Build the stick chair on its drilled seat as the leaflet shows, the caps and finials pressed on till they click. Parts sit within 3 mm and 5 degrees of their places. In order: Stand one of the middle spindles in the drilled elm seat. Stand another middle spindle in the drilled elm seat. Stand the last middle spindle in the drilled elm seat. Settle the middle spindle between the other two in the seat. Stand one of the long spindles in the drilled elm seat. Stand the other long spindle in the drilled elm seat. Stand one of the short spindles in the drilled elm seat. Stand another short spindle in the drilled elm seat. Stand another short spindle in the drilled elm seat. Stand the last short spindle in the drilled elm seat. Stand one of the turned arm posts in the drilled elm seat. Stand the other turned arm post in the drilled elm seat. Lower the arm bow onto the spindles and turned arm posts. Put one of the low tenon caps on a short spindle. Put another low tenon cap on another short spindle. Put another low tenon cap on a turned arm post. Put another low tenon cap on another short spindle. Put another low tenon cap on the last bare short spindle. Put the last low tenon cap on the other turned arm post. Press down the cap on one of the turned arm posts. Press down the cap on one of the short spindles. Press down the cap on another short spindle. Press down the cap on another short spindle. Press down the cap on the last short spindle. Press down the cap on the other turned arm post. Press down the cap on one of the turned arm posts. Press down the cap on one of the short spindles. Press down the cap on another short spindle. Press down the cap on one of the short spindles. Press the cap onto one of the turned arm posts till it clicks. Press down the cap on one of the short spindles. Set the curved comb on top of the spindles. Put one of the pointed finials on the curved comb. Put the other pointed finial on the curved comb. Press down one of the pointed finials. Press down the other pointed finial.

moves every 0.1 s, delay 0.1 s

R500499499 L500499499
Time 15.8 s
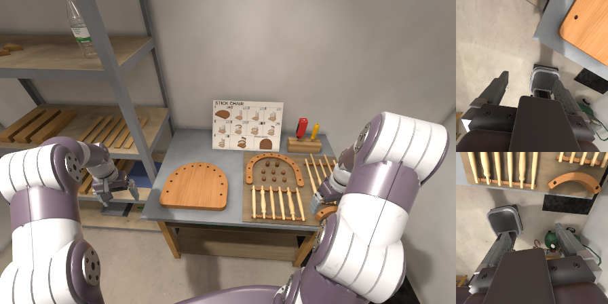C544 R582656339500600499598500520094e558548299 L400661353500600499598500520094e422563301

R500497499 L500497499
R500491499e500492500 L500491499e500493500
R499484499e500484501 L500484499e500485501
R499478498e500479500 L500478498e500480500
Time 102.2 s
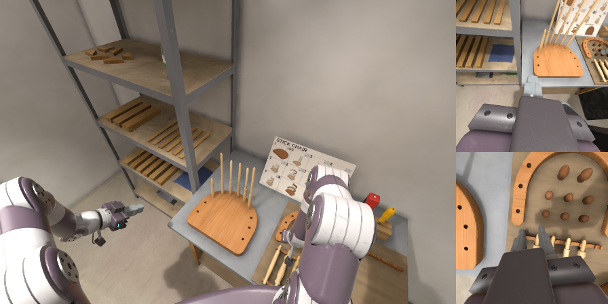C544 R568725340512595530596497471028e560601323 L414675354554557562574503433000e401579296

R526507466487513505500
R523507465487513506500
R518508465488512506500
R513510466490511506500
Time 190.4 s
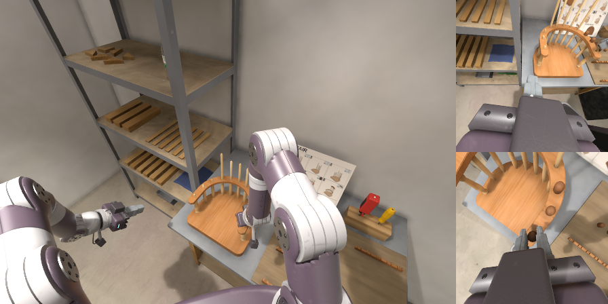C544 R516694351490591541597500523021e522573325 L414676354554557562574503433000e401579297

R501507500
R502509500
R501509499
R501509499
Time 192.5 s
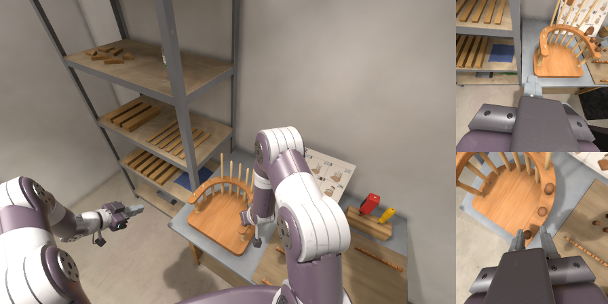C544 R522692351493591542599500517034e527570324 L415676354554557562574503433000e401579297

R554505507500517500500
R554512507500517500500
R552518506500516499500
R550523504500515499500
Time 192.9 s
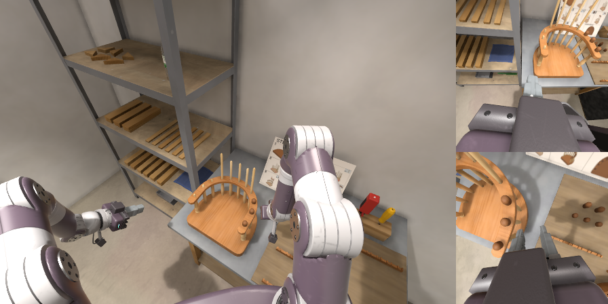C544 R541692354501591542600501496034e542571326 L414676354554557562574503433000e401579297

R547528504500514499500
R545531504500513499500
R542534504500512499500
R539536503501511499500
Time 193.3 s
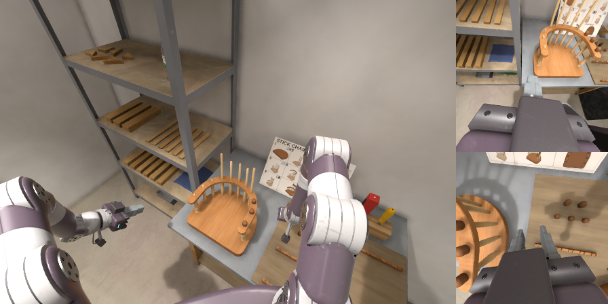C544 R564705357511591540596501473034e557584329 L414676354554557562574503433000e401579297

R537538502501510499500
R534539502500509499500
R529539502500507499500
R523537501500506500500
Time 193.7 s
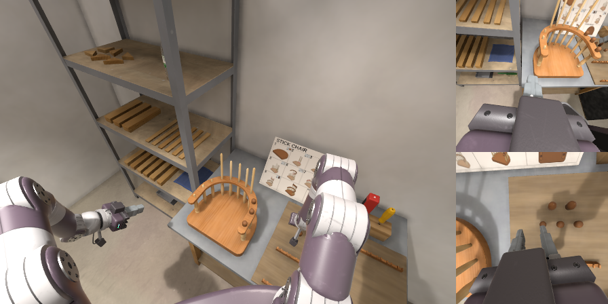C544 R580722358517591538591500458034e568601331 L414676354554557562574503433000e401579297

R514528500
R506517499
R501508499501501499500
hold
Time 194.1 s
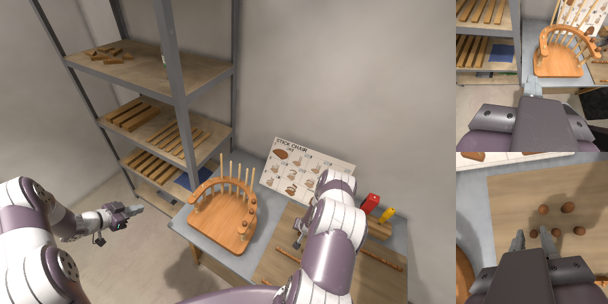C544 R587735359519591537589500454034e572614330 L414676354554557562574503433000e400579296

hold
hold
R500507499
R500514499
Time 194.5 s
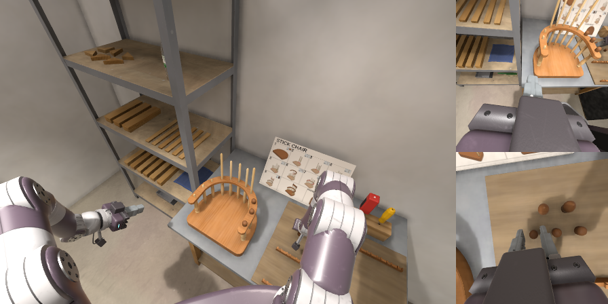C544 R587736359520591537588500453034e572615330 L414676354554557562574503433000e401579297

R500515498
R500512499
R500506499
hold
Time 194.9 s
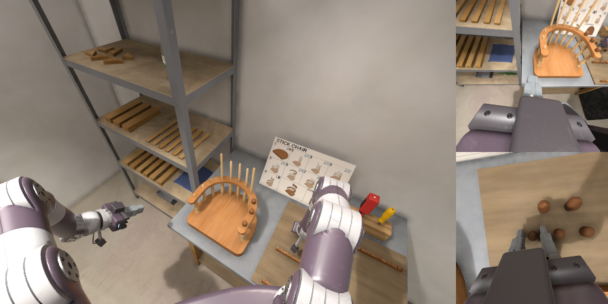C544 R587742359520591537588500453034e572621330 L414676354554557562574503433000e401579297

hold
R500499499500500500466
hold
hold
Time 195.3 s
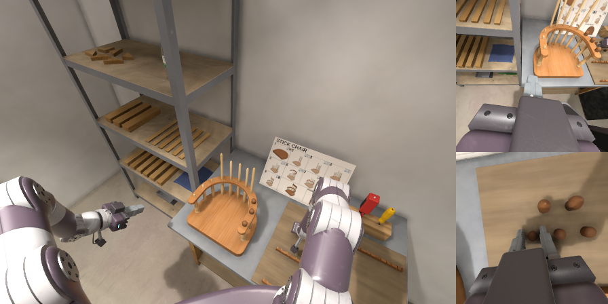C544 R587743359520591537588500453021e572622330 L414676354554557562574503433000e401579297

hold
R500498500
R500492500
R500483499
R496472499500499500500
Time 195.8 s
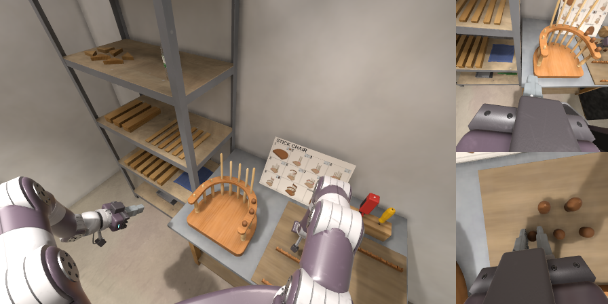C544 R587740359520591537588500453021e572620330 L414676354554557562574503433000e401579296

R491463501500498500500
R482460504500496501500
R473460508500495502500
R468461510500494502500
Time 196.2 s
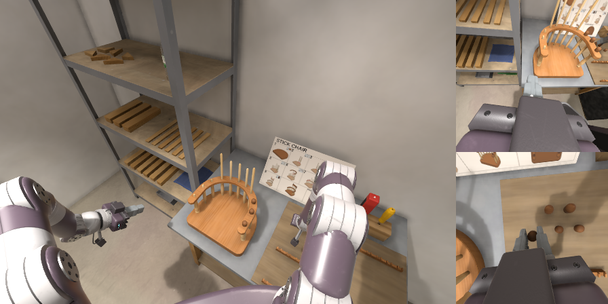C544 R581724361518590539590501457021e569605331 L414676354554557562574503433000e401579297

R465462511500493502500
R463463512500493502500
R462465512500492502500
R460467512500492502500
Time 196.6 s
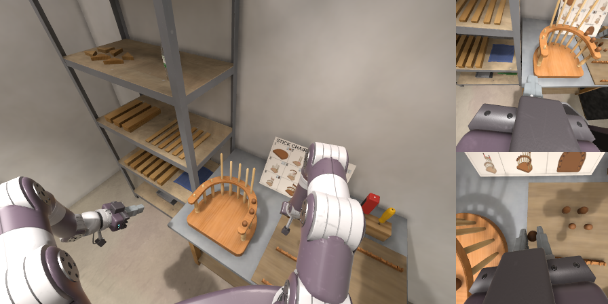C544 R566708366512591540594503466021e558589331 L414676354554557562574503433000e401579297

R458468513499492503500
R457470514499492503500
R456473514500491503500
R454475514500491503500
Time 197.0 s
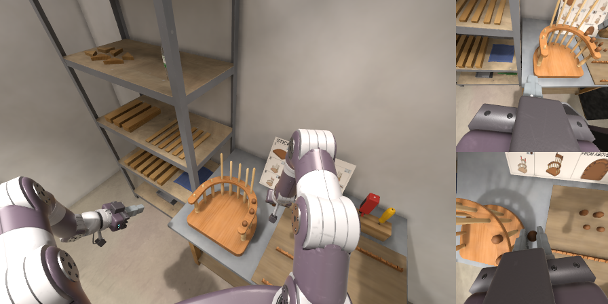C544 R548694372505591541597505477021e545576329 L414676354554557562574503433000e401579297

R453477514499492502500
R452480515499493502500
R451482516500493503500
R451485517500493503500
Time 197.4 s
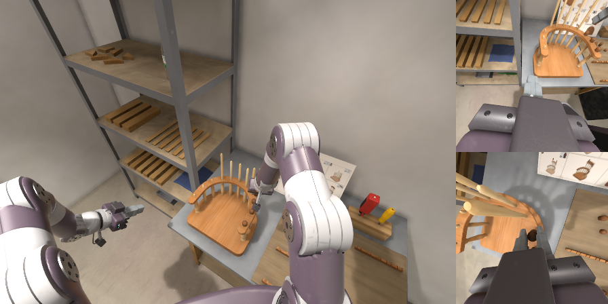C544 R528685379498591540599508489021e533570327 L414676354554557562574503433000e401579297

R450488517499493502500
R449492519499494502500
R449495520499495502500
R451500522500496502500
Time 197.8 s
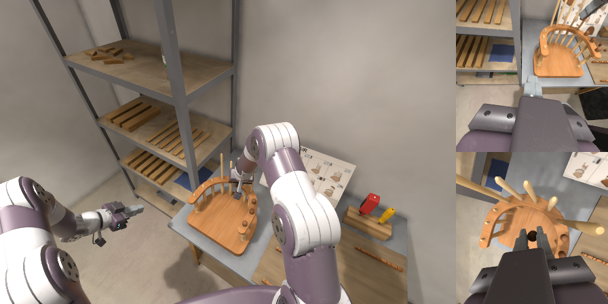C544 R507681388491592538599511498021e523570327 L414676354554557562574503433000e401579297

R454505524500497501500
R458511527501500498500
R463515529503503495500
R470519527504504493500
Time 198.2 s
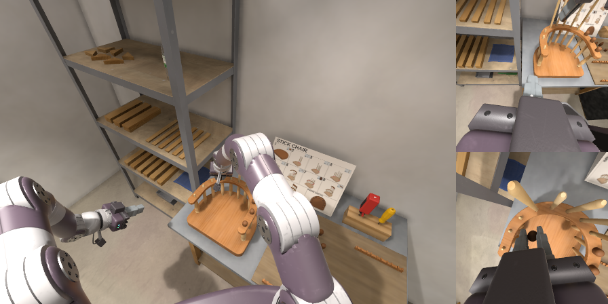C544 R488685400492592538600508499021e512581331 L415676354554557562574503433000e401579296

R477521523504504493500
R488518514504503496500
R496513506
R500506501
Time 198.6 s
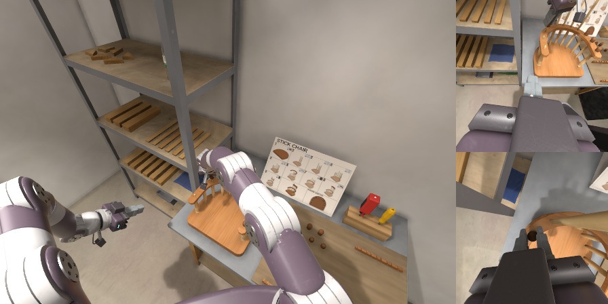C544 R480693409502591542600500495021e504599333 L415676354554557562574503433000e402579296

hold
R501499499
hold
R501500499
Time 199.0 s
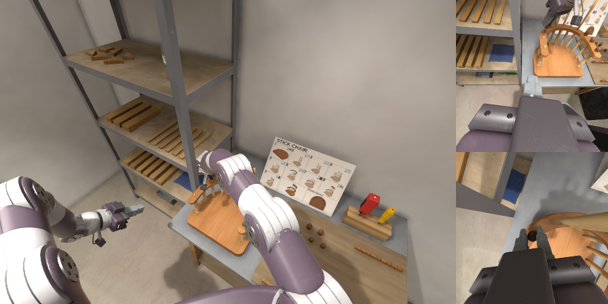C544 R479694409502591542600500495021e503601334 L415676354554557562574503433000e401579296

R502503500
R503506501
R503508501
R502509500
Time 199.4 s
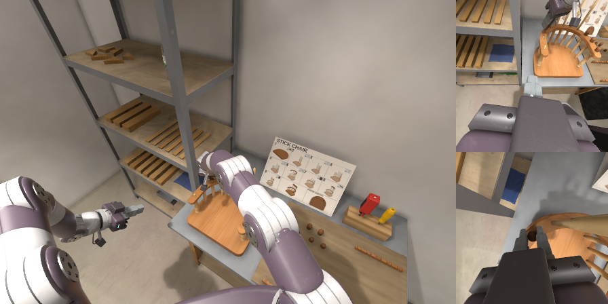C544 R480696410502591542600500495021e503603334 L415676354554557562574503433000e401579296

R501509499
R501508499
R501504499
hold
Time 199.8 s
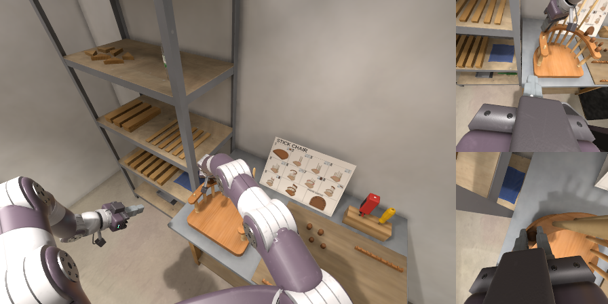C544 R479700410502591542600500495021e503607335 L415676354554557562574503433000e401579296

hold
hold
hold
R501501498500500500513
hold
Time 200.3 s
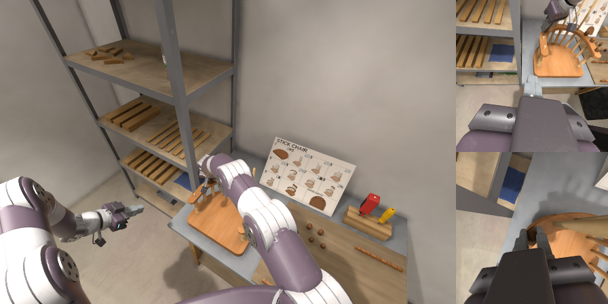C544 R479700410502591542600500495021e503607335 L415676354554557562574503433000e401579296

R502500499
hold
R502497499
R501491498
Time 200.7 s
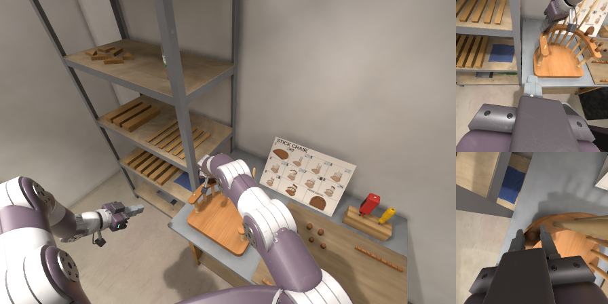C544 R480700410502591542600500495034e503608335 L415676354554557562574503433000e401579296

R503483496
R509475489499498502500
R517471480498497505500
R526474471497497507500
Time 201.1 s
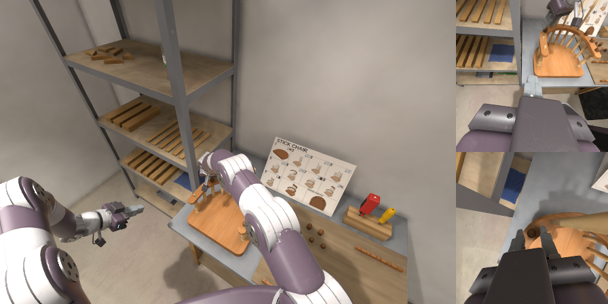C544 R481694408500591542600502496034e505599334 L415676354554557562574503433000e401579296

R534479465496496507500
R540484465497498505500
R543489466
R545494467499502500500
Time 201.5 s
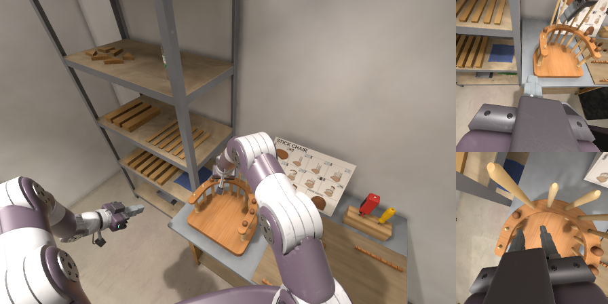C544 R494684394489591539599511501034e515578330 L415676354554557562574503433000e401579296

R547498469500504499500
R549502471500505498500
R551505473500506498500
R552509474500508498500
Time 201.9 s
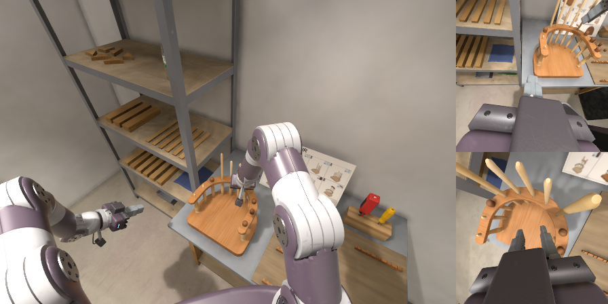C544 R513683380492591540599511496034e525569325 L414676354554557562574503433000e401579297

R552512475500508498500
R552514477500509497500
R552516478500510497500
R552519478500510497500
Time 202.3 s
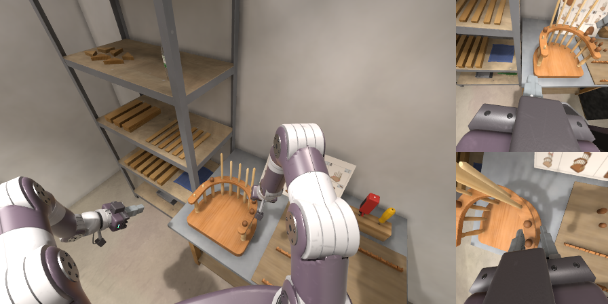C544 R535688370499591541598508484034e536569325 L414676354554557562574503433000e401579297

R551521479500510497500
R549523480500511498500
R549525481500512498500
R548528483500512497500
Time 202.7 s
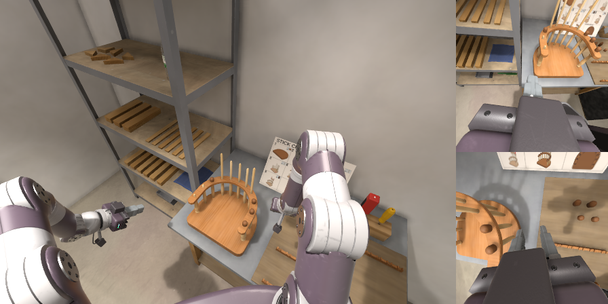C544 R554696362506591541596506472034e550576326 L414676354554557562574503433000e401579297

R547530484500511497500
R545532485500510498500
R544533487499510498500e534534503 Le500501499
R543535490499509497500
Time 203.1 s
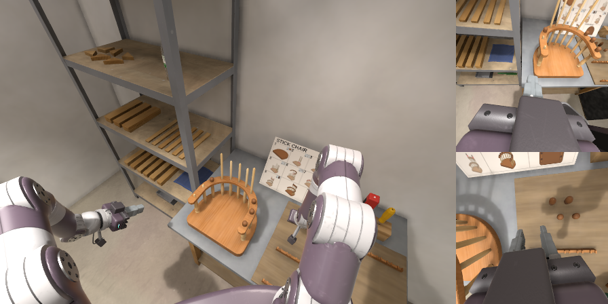C544 R576711354516591539589504455034e565589327 L414676354554557562574503433000e401579297

R541537493500508497500
R536537496500507498500
R530535498500505498500
R519526499500503499500
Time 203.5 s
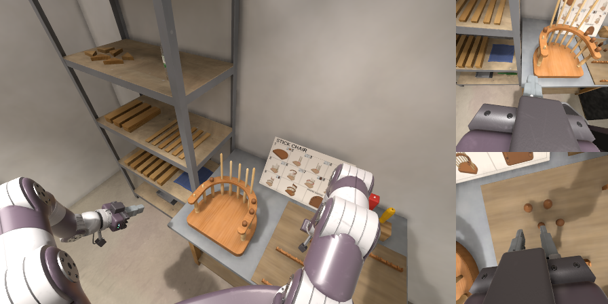C544 R593727351522591535583501445034e577606326 L414676354554557562574503433000e401579296

R508517498500502499500
R502507499
hold
R500499499
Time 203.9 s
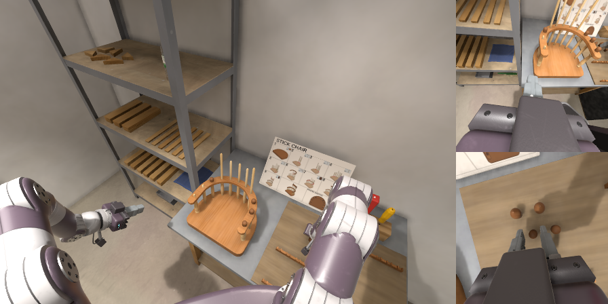C544 R598736351524591534582500442034e580614325 L414676354554557562574503433000e401579296

hold
R500501499
R500507499
R500513499
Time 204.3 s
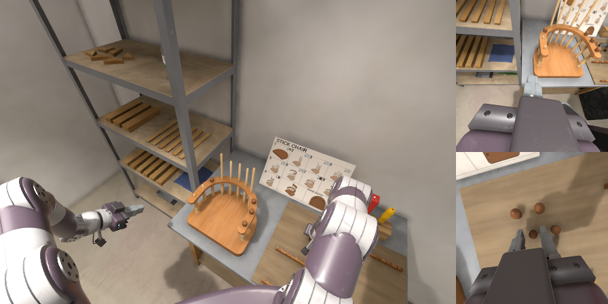C544 R599736351525591535582500442034e580615325 L414676354554557562574503433000e401579296

R500514499
R499513499
R499507499
hold
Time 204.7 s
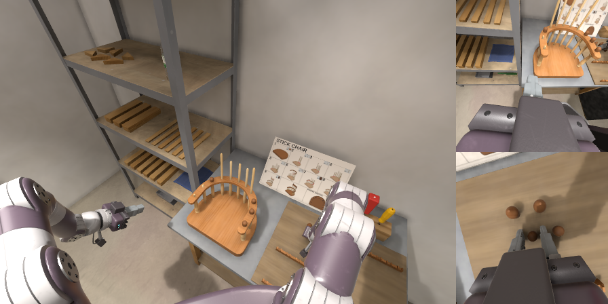C544 R599742351525591534582500442034e580621325 L414676354554557562574503433000e401579296

hold
hold
hold
R500499499500500500466
hold
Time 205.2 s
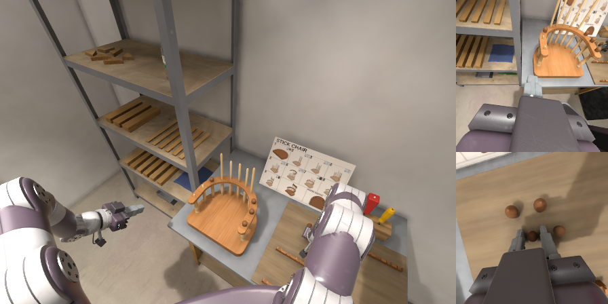C544 R599743351525591534582500442034e580622325 L414676354554557562574503433000e401579296

hold
hold
R500495499
R500488499
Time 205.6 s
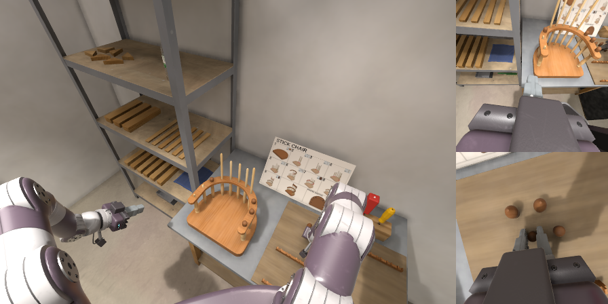C544 R599743351525591534582500442021e580622325 L414676354554557562574503433000e401579296

R497478500
R493466502500498500500
R485460505500496500500
R475460509500493501500
